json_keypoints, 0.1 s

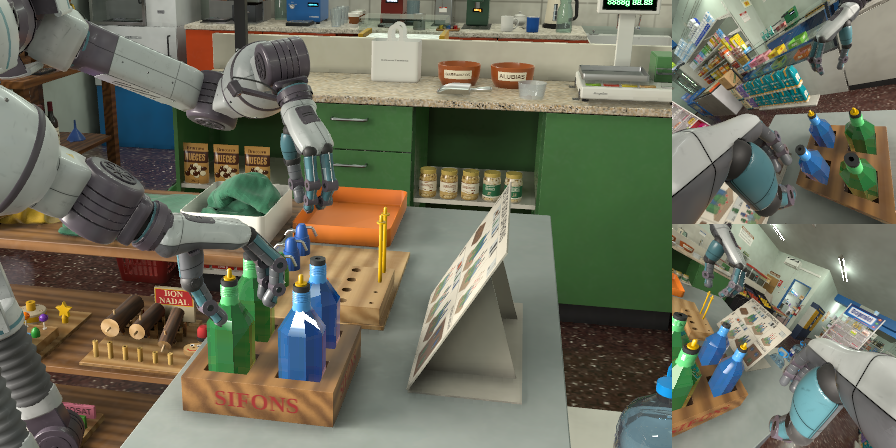R 481 -446 256, 30 11 -95, 89 32 32, 49, tips 22 23 153, 30 93 154, 6 93 154. L 584 -77 294, 1 2 -100, -49 87 2, 30, tips 21 -33 153, 34 -84 154, 9 -83 154. Camera 538 -1570 743, 6 95 -32, 100 -6 1
{"right": {"points": [444.4, -458.3, 369.3, 449.7, -456.7, 244.6, 511.6, -434.7, 266.8], "thumb": [21.5, 23.2, 153.0], "index": [29.7, 93.3, 154.4], "middle": [6.0, 92.8, 154.0]}, "left": {"points": [582.5, -79.7, 414.4, 571.3, -55.1, 294.9, 596.0, -98.7, 294.1], "thumb": [21.0, -32.7, 152.7], "index": [34.2, -83.6, 154.3], "middle": [9.3, -83.0, 154.3]}}

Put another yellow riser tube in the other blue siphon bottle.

{"right": {"points": [444.3, -458.1, 369.4, 449.4, -456.6, 244.5, 511.6, -434.5, 266.7], "thumb": [21.6, 23.1, 152.9], "index": [29.7, 93.4, 154.1], "middle": [6.0, 92.6, 154.2]}, "left": {"points": [618.7, -32.6, 409.9, 606.6, -8.4, 290.3, 631.5, -52.2, 289.5], "thumb": [21.0, -32.1, 153.3], "index": [34.1, -83.7, 154.3], "middle": [9.2, -82.9, 154.3]}}
